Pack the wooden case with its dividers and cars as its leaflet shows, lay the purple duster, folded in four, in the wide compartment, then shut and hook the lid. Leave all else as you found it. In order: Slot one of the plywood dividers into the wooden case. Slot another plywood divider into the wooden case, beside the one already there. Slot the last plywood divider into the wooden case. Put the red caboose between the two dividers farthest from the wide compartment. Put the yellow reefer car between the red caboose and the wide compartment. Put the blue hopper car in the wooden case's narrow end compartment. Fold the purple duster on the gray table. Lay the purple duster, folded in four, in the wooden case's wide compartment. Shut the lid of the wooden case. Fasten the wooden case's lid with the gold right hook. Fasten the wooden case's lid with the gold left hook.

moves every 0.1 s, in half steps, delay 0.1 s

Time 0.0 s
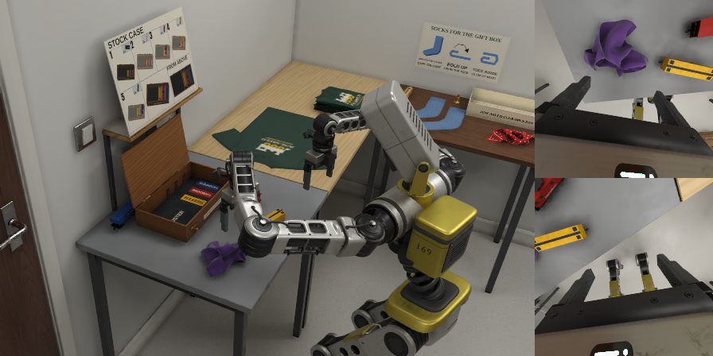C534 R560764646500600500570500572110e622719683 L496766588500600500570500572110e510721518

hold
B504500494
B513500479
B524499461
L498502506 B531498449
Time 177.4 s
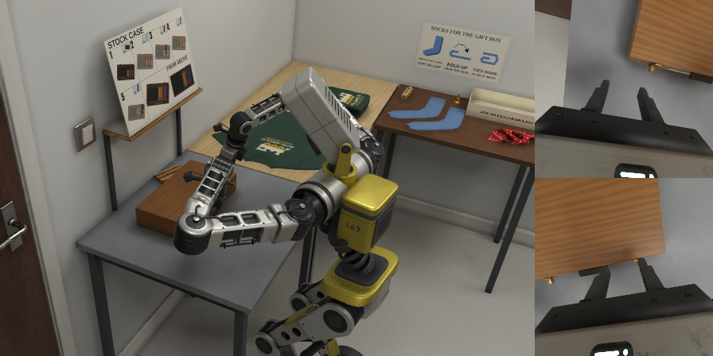C534 R486770666476596511541500591050e558700698 L467771595473596512541500591050e470723518

R584488526501500504500 L501492490
R572490523501500502500
R551492518502500501500 L498500499
R530496512
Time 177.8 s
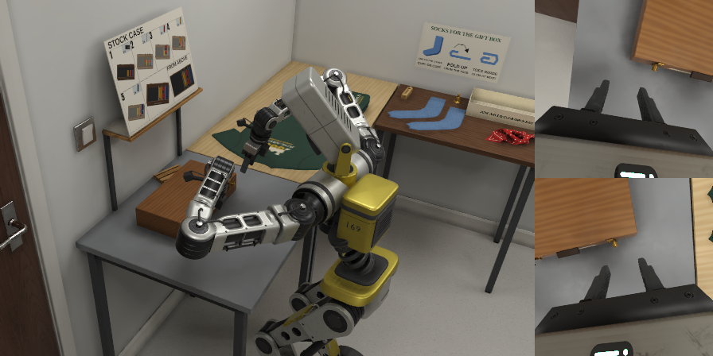C534 R501768671473596511541501591050e573697705 L467770594473595513541500591050e471723516

R513498506
hold
hold
hold
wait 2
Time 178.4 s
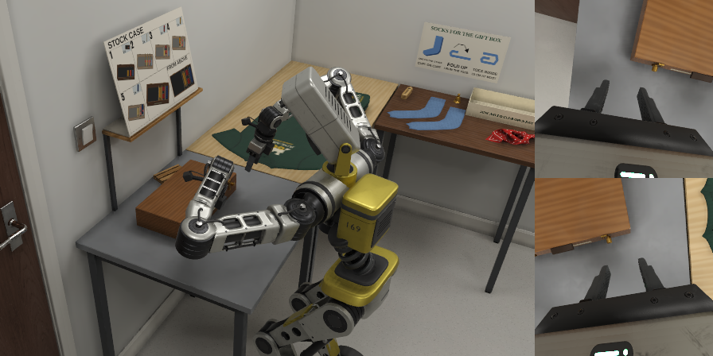C534 R503767671473596512541500591050e575697706 L467770594473595513541500591050e471723516

hold
R502500499 L502500501
hold
R500500500
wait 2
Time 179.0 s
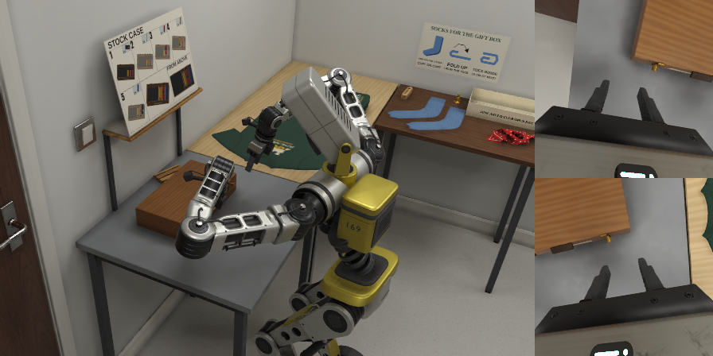C534 R503767671473596512541500591050e575697706 L467770594473595513541500591050e471723516

hold
hold
hold
hold
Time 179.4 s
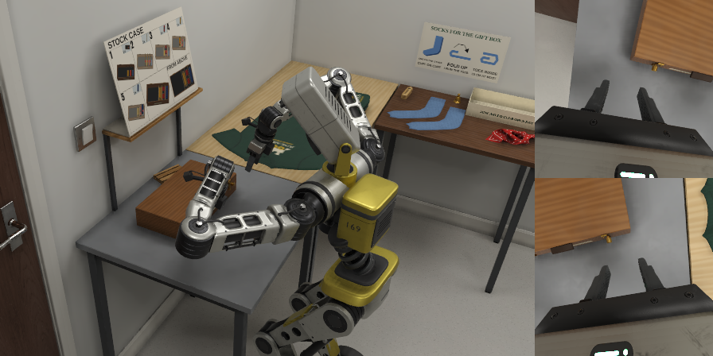C534 R503767671473596512541500591050e575697706 L467770594473595513541500591050e471723516

hold
hold
hold
hold
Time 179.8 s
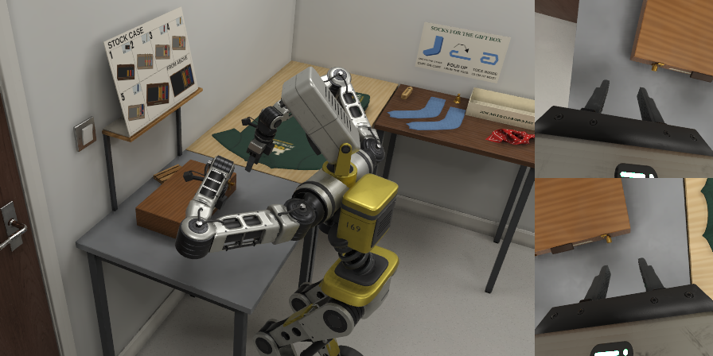C534 R503767671473596512541500591050e575697706 L467770594473595513541500591050e471723516

done
